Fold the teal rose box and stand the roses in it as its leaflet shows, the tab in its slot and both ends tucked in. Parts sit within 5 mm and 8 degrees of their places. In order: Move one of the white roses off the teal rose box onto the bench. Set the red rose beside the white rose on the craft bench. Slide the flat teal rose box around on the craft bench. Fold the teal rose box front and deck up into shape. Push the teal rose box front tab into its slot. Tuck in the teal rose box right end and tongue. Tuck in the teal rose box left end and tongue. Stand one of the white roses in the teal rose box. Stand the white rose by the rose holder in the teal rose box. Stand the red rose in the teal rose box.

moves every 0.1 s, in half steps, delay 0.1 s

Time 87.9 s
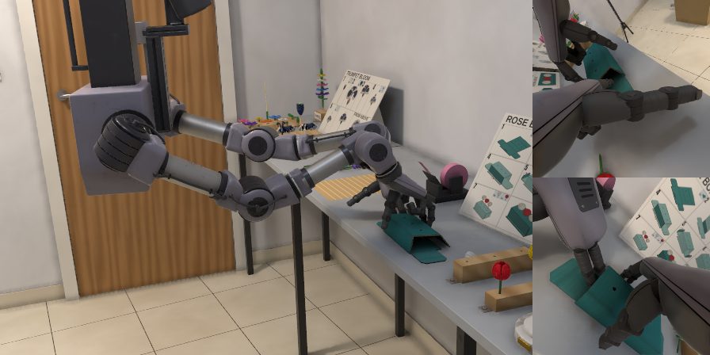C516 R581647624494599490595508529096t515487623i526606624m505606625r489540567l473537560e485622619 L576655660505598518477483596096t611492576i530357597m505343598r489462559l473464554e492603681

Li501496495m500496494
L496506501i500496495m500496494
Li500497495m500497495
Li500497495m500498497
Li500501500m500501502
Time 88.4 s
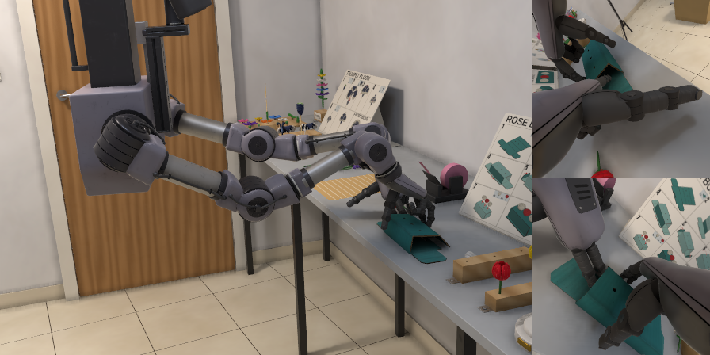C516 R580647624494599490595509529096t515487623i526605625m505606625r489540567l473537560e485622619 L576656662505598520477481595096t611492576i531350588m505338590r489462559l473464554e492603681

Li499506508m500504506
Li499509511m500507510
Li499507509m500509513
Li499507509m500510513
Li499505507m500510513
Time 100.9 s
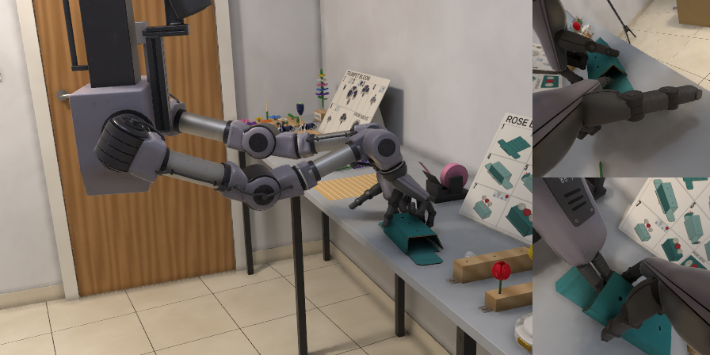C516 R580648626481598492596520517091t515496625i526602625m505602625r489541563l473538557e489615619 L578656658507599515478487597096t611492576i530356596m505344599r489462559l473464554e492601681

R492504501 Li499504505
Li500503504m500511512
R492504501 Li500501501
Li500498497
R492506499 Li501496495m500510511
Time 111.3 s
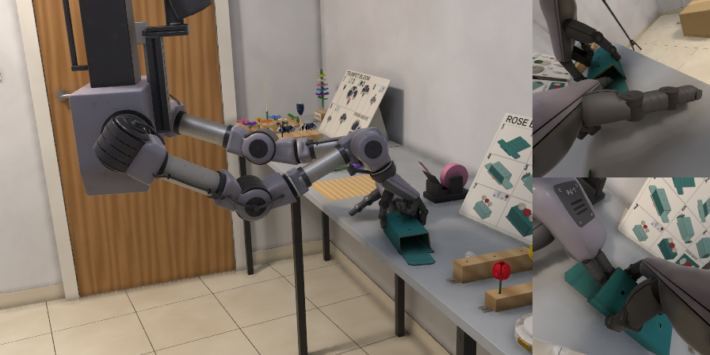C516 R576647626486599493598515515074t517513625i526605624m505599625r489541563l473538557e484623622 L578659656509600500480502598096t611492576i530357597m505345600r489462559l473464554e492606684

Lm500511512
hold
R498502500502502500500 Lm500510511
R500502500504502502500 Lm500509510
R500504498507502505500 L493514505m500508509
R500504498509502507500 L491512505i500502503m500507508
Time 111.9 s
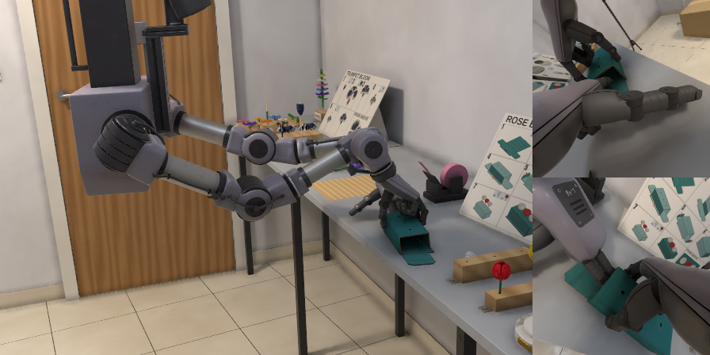C516 R576647626485599495598515515074t517513625i526605624m505599625r489541563l473538557e484622621 L578659656509600500480502598096t611492576i530357597m505345600r489462559l473464554e492606684

R500504498509502509500 L491512505m500505506
R498504500507502507500 L491512505m500504505
R496504499505502505500 L492512503m500503503
R494504499504502502500 Lm500501502
R494504499505502505500 L490510503i500502502m500501501
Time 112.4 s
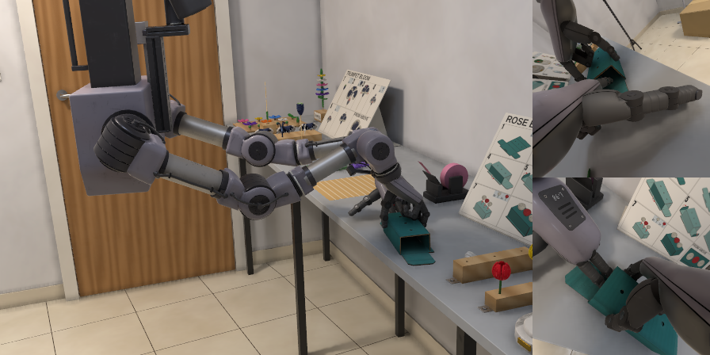C516 R576647626480598502597519515074t517513625i526605624m505599625r489541563l473538557e486621618 L577660656509600501480501598096t611492576i530356596m505343598r489462559l473464554e491607684

R496506499513504508500 Li500500499m500503504
R498506498517504508500 L492510501i500499499m500504505
Li500502501m500506507
Li499504505m500508509
Lm500510512
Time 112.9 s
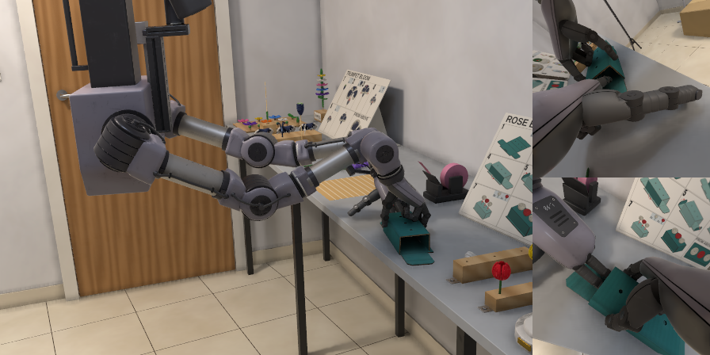C516 R576647626478597510597521515074t517513625i526605624m505598625r489541562l473538557e487621616 L577660656509600501479501598096t611492576i531355594m505343597r489462559l473464554e491608684

Li499507508m500511512
R494508499500500502500 Li499509510m500511512
R494506501492498499500 L492510503i499509510m500511512
R492504503488498496500 L489510505i499509509m500511512
R492504503 Li499507507m500511511
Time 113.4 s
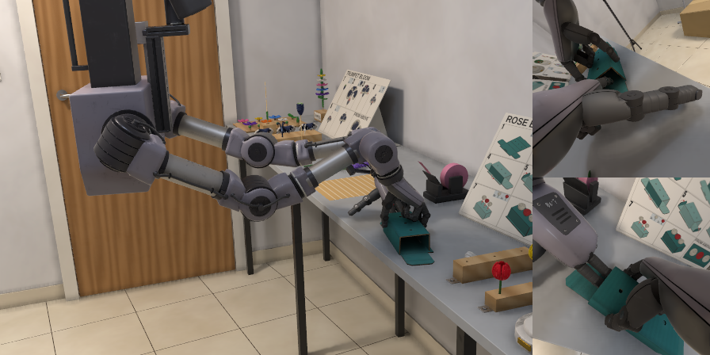C516 R576647626480598505597519515073t518514625i526605624m505599625r489541563l473538557e486622618 L577659655509600500480502598096t611492576i530359599m505346602r489462559l473464554e491609684

R492504501 Li500504504m500510510
R492504499504502502500 Li500502501m500508508
R492504499505502505500t500507499 Li500499499m500507507
R492506499507502505500m500491500 L489516507i500498497m500507507
R494506499505502505500 Li500497497m500507507
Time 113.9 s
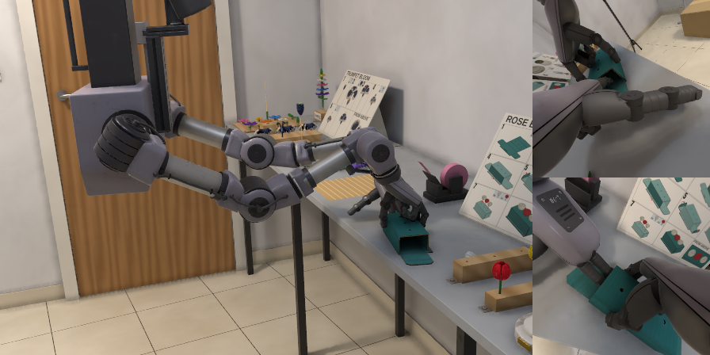C516 R575647626479597507597520515072t518516625i526605624m505600625r489541563l473538557e486622617 L577659656509600500480501598096t611492576i530357597m505346601r489462559l473464554e490609684

R494506499505502507500 Li500498498
R494506499505500507500 Lm500510511
L492512503i500502502
R494506499501500504500 Li500502502
Lm500511512
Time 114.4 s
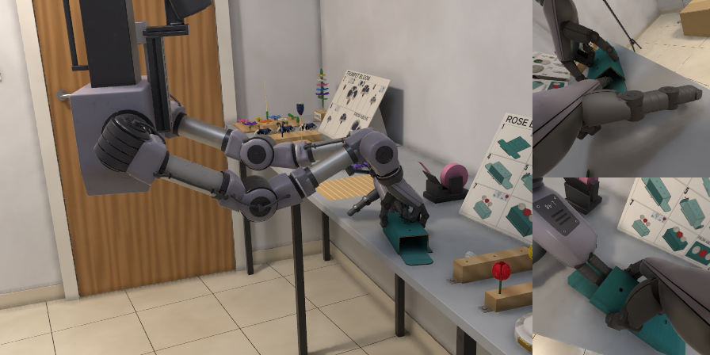C516 R575647626476597511596522515072t518515625i526605624m505599625r489541562l473538557e487621616 L576659656509600501480501598096t611492576i530355595m505344599r489462559l473464554e490610684

Li500504504
R494506499503502504500t500504500m500494500 Li499505505
R494508499507502505500t500501500m500499500 Li499505506
R494506497510502503500t500499500m500501500 Li499505506m500511511
R497504496503502494500i500501500
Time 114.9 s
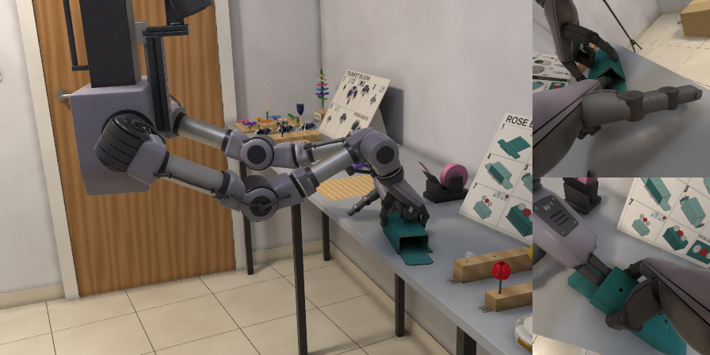C516 R575647626475596514596522515073t518514625i526605624m505601624r489541562l473538557e487621614 L577659656509600500480502598096t611492576i530357597m505345601r489462559l473464554e490610684

R499504492500504484500t500499500i500502500m500501500 Li499504505
R501504490505508474500t500499500i500502500m500501500 Li500503504m500511511
R502506486512512471500t500497500i500503499m500503500 Li500503503
R502506488511510475500i500501500m500502500 Li500502502
R501504490509508479500m500501500 Li500498497
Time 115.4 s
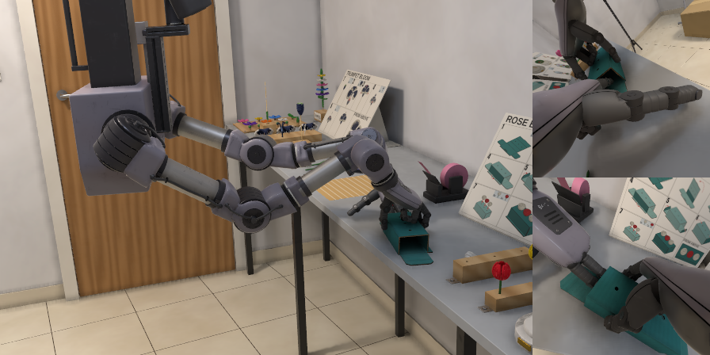C516 R577648623496598520600502509082t518509625i526608623m505603624r489541563l473538557e480631614 L576659656509600500479502598096t611492576i530357598m505346601r489462559l473464554e490610684

R503506492509508481500i500499500m500498500 Li500498497
R501506494508506485500t499503500i500498500 Li500498497
R501508496t499505500i500498500m500497500
R500510498t499507500i500498500m500497500 Li500501501
Rt499509500i500498500m500497500 Li500502503
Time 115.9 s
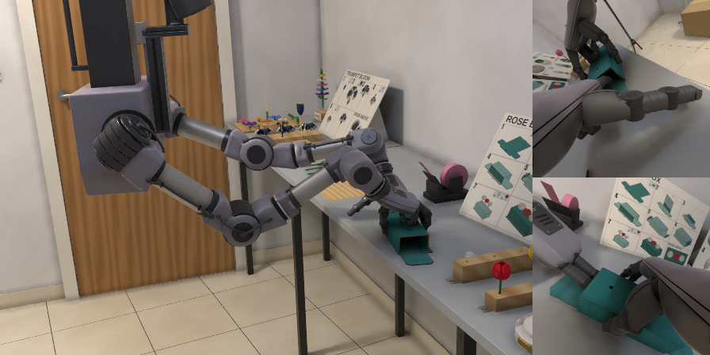C516 R578649622507597524600492505084t518505624i526606624m505601624r489541563l473538557e476636614 L576659656509600500479502598096t611492576i531355594m505345600r489462559l473464554e490610684

R498508500t499510500i500497500m500497500 Lm500511512
Rt499511500m500497500 Li500502503
Rt499512499i500498500m500497500r500500499 Li500503504
Rt499513499i500498500 Li499504505
Rt499514499i500497500r500499499 Li500503503m500511511
Rt499515500 Li500499499
Rt499516500 Li500498496
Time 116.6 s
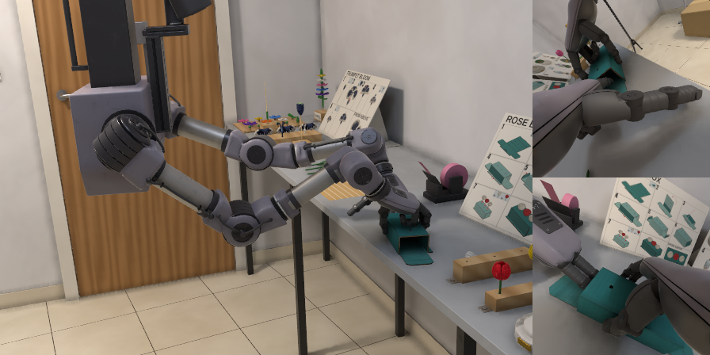C516 R578649622507597524600492505077t519505624i525599624m505595624r489541563l473538557e476636614 L576659656509600500479502598096t611492576i530356596m505345600r489462559l473464554e490610684

Rt498517500 Li500498496m500511512
Rt498518499 Li500496495m500511512
Rt498518499
Rt499519499
Rt499520499 Li500499498m500511511
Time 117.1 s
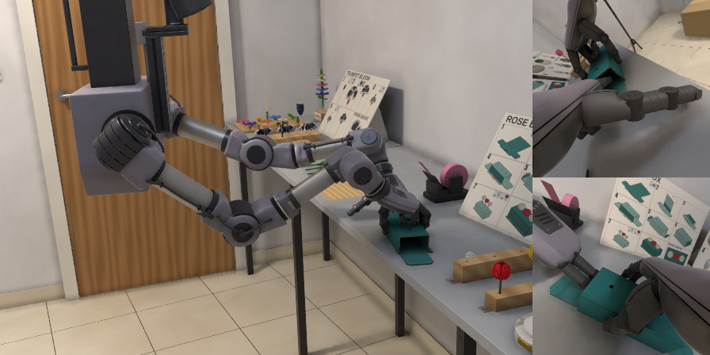C516 R578649622507597524600492505076t518506624i525599624m505595624r489541563l473538557e476636614 L576659656509600500479502598096t611492576i531352592m505344599r489462559l473464554e490610684

Li500501501
Rt499521499 Li500501501m500511512
Li500499499m500511512
Rt498522498 Li501496495
hold
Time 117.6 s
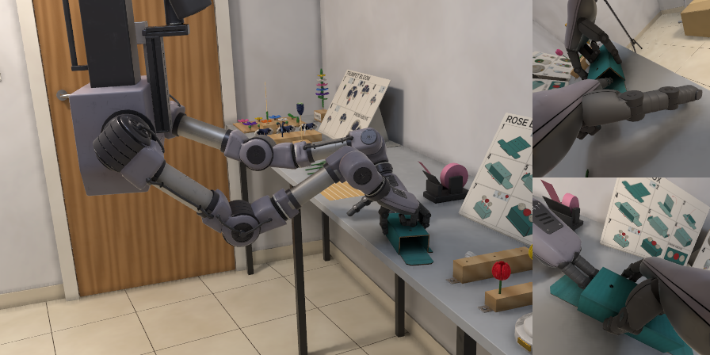C516 R577649622507597524600492505075t518507625i525599624m505595624r489541563l473538557e476636614 L576659656509600501479501598096t611492576i531354593m505344599r489462559l473464554e490610684

Rr500500498 Li500498497
Rt499522498 Li500501501
Rt496510500i499491502m500497501r500499503l500499503
Rt497503500i499488502m500493501
Rt497501500i499486502m500490501 Li500497496
Rt498501500i500499500m500489500 Li501496495
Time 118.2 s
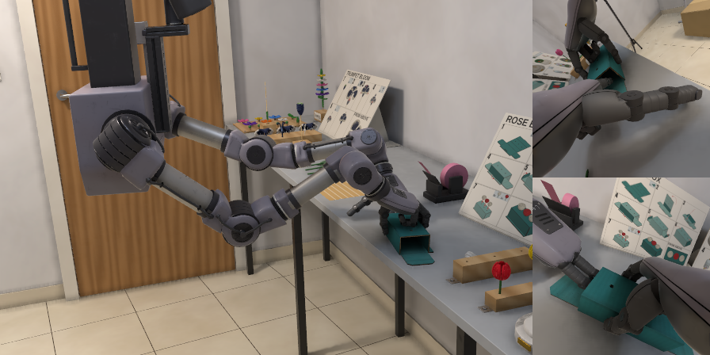C516 R578649622507597524600492505070t516505625i524590625m505590625r489539565l473537560e476636614 L576659656509600501479501598096t611492576i531355595m505344599r489462559l473464554e490610684

Rt499511500i500498500m500499500r500501501
Rt500526498i500492500m500495499r500501498l500500498 Li500500499
Rt501539494i499484500m500488498r500500497 Li500501501
Rt502539493i499483500m500486498r500500497l500500497 Li500501501
Rt502539493m500485498r500500497
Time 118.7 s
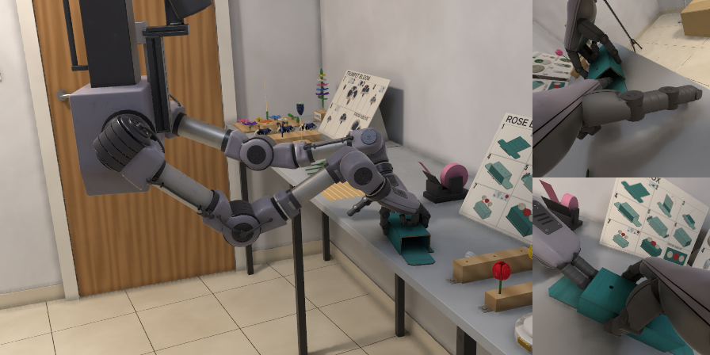C516 R578649622507597524600492505067t516506625i524589626m505589625r489540563l473537557e476636614 L576659656509600501479501598096t611492576i530355595m505344599r489462559l473464554e490610684

Rt502539492r500500497l500500498 Li501496495
Rt502538493r500500497l500500498
Rr500500497l500500498
Li500499498
R494508499r500501497l500501498 Li500501501
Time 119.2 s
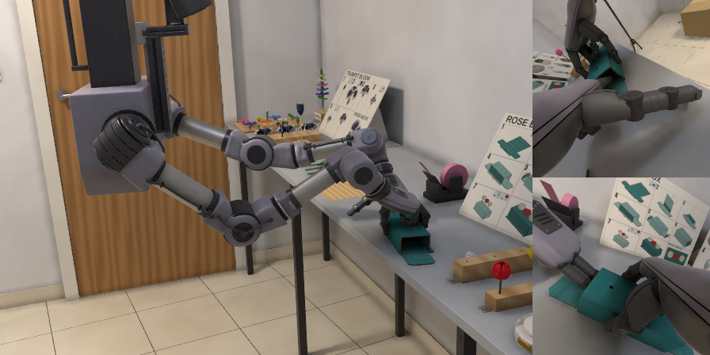C516 R578649622507597524600492505067t516507625i524589626m505589625r488541560l473537554e476636614 L576659656509600501479501598096t611492576i531353593m505344599r489462559l473464554e490610684

R492508501
R490508501
R488508500i499482499r500501497l500501498 Li501496495
hold
hold
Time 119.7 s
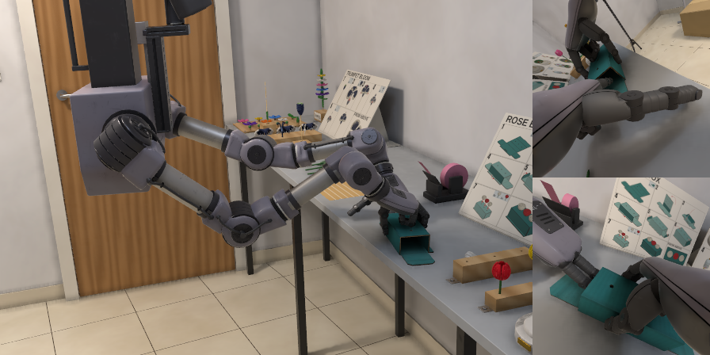C516 R577649622507597524600492505067t516508625i524591625m505590625r488543556l473539552e475637614 L577659656509600501480501598096t611492576i531353592m505344599r489462559l473464554e490610684

Li500499498
R488508500l500501499 Li500501501
R486508500
hold
R490508501 Li501496495
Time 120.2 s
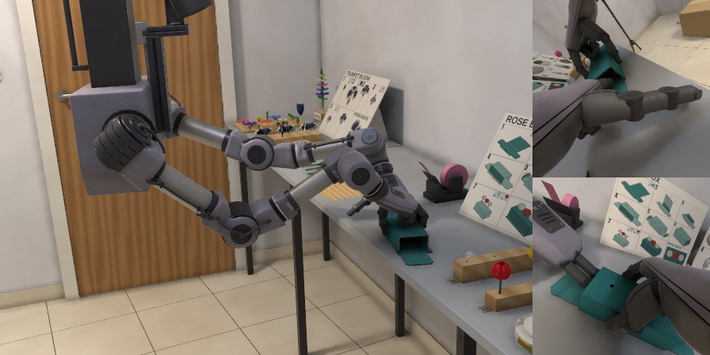C516 R576649622507597524600492504067t517509625i525591625m505591625r488543556l472540551e475637614 L576659656510600500481502598096t611492576i530355595m505345600r489462559l473464554e490610684

hold
Rt502535493i498479499m500482497
Rt501527496i499484500m500486498 Li500499498
R494506501t500509500i500495501m500495500 Li500501501
R496506499501500496500t500499500i500501500m500500501
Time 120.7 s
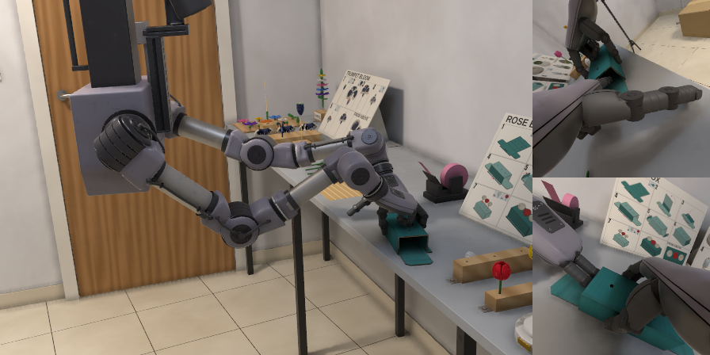C516 R576649622507597524600492504068t517509625i525592625m505591625r488543556l472540550e475637614 L576659656510600500481502598096t611492576i531354594m505344599r489462559l473464554e490610684

R498510500502498484500m500501500
R498514500501498474500i500501500 Li501496495
R498512500501498480500t500501500i500501500m500501500
R498512502501500492500t500501500i500503500m500503500
Rt499500500i500503500 Li500499498
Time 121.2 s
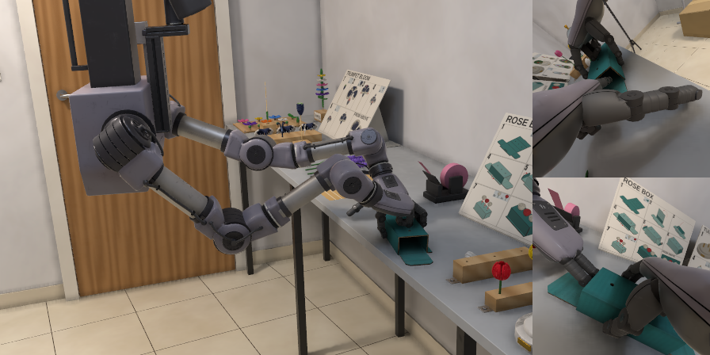C516 R577649622520595524597478505077t517503624i525595625m505594626r488543556l472540550e470641615 L576659656509600500480502598096t611492576i531353592m505344599r489462559l473464554e490610684

Ri500502500m500501500 Li500501501
Rt498502500i500497500m500498499r500497511l501498509
Rt498502500i499493500m500495500
Ri499490500m500492500 Li501496495
R498510502i500499500m500490500
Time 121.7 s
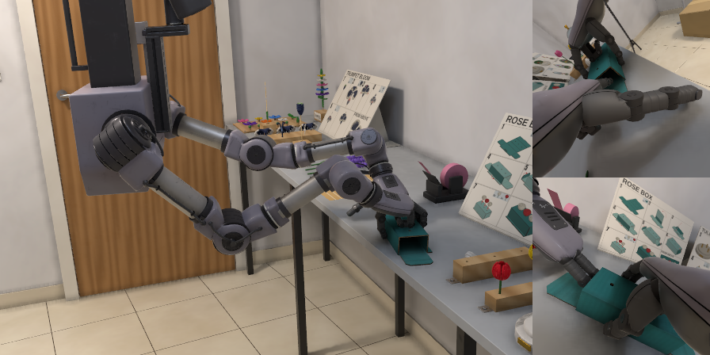C516 R577649622521595524597477505073t515502624i525591625m505589625r489539563l473538559e470641615 L576659656509600500480502598096t611492576i531354594m505344599r489462559l473464554e490610684

Rt500502500i500498500m500500499
Rt500516500i499493500m500496499r500501501l500500499 Li500499498
Rt501530498i499485500m500489498r500501499l500500497 Li500501501
Rt502539495i499481500m500483498r500501497
hold
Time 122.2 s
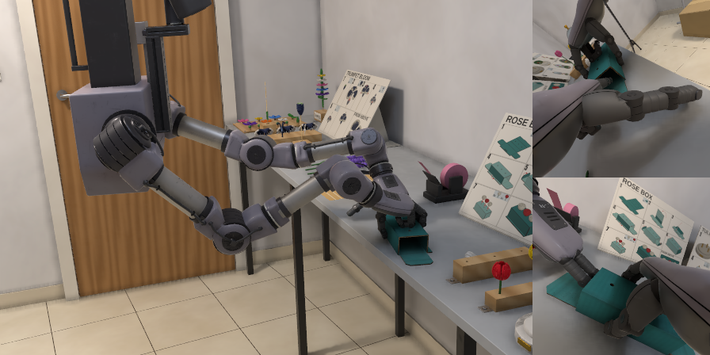C516 R577649622520595524597478505070t515504624i524589625m505588625r489540563l473538557e470641615 L576659656509600500480502598096t611492576i531355595m505344599r489462559l473464554e490610684

Rt502539494i499481499m500483497r500500497l500500498 Li501496495
Rr500500497l500500498
R492510501l500500498
R490510501r500501497l500501498 Li500499498
R490510501 Li500501501
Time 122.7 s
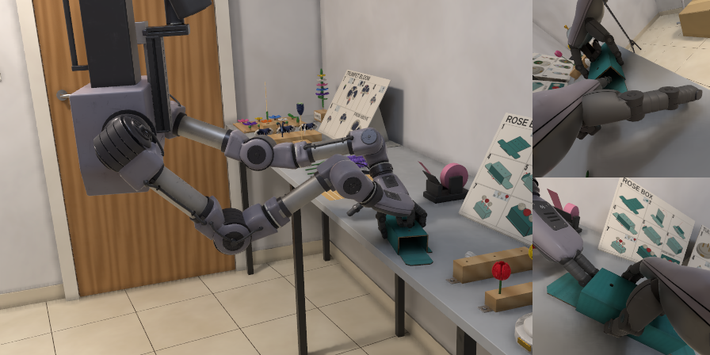C516 R577649622520595525597478505068t515505624i524588625m505587625r488541560l473538554e470641615 L576659656510600500481502598096t611492576i531353592m505344599r489462559l473464554e490610684

Rl500501498
Rr500501497l500501498
Li501496495
L493508505m500510511
R496506499t502537494l500501499 L495496507
R500504498500500500500 L494482511i500499498
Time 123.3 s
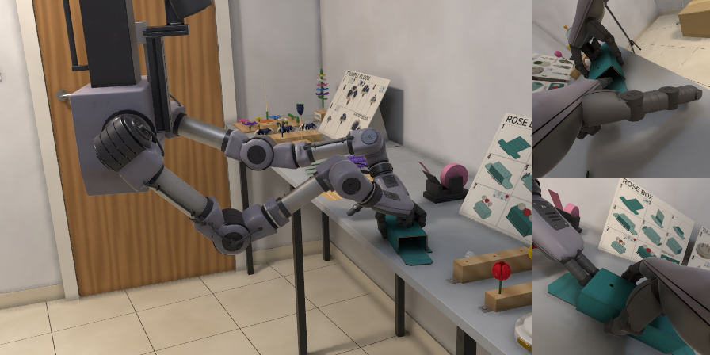C516 R577649622520595525597478505068t515505624i524588625m505587625r488543558l472540552e470641615 L576659656509600501481501598096t611492576i531353592m505345600r489462559l473464554e490610684

R500502498t502536495m500484498r500500498 L495480526i500501501m500509509
L494484544m500504504
Ri499483500m500485498 L493486568m500498497
R500502500 L489488587m500493493
L487484603
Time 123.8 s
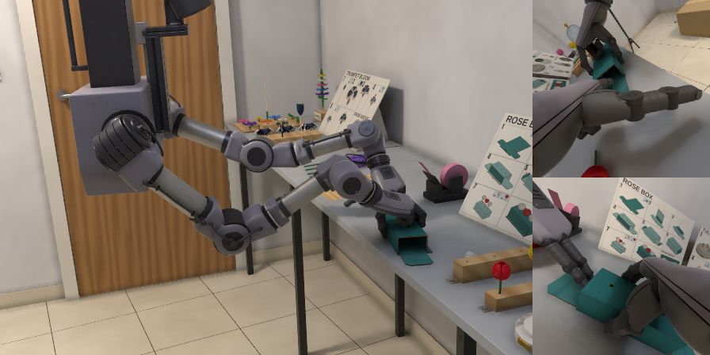C516 R577649621520595524597478505068t515505624i524588625m505587625r488543556l472540551e470641614 L574654670509600503480498598096t611492576i530356596m505350605r489462559l473464554e489614690

L485480599
L492484561
L497496522
hold
hold
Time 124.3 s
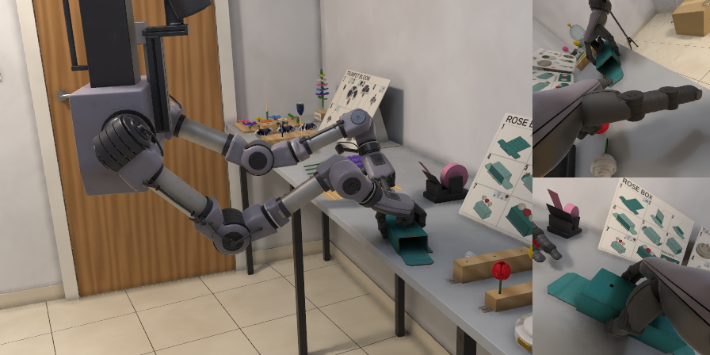C516 R577649622520595525597478505068t515505624i524588625m505587625r488543556l472540551e470641614 L572651684508600503480498598096t611492576i530356596m505346602r489462559l473464554e489617698

hold
hold
R501490494516500500500 L501486494484500498500t478511524i497524521m500547523r501502532l501503525
R502478488530500502500 L502472488470502498500t448516541i495545529m500555523r499474562l497482550
R502472482536500503500 L500468484464502499500t418510543i495544524m500549515r498468557l494466550
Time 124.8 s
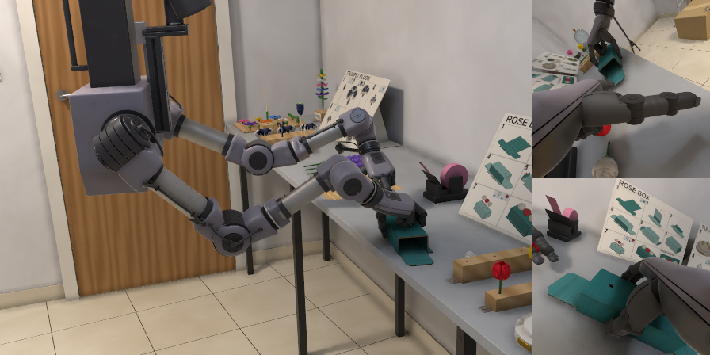C516 R577647621519592534598478503068t515505624i524588626m505587625r488543556l472540551e471642611 L573649682509599493481508598096t589503599i528379617m505384623r490465592l474467580e489617700

R503472480538500501500 L502466484462502499500t426496525i497527509m500521502
R501472478538500501500 L500468484462502499500t454488508i499511500m500510500
R499474478538500503500 L500468486462502499500t482487501i499506499m500509500
R501476476538500503500 L502470484462500497500t495489500i499507500m500510500
R501480476538500501500 L502470484464500497500t499489500i499509500m500510500
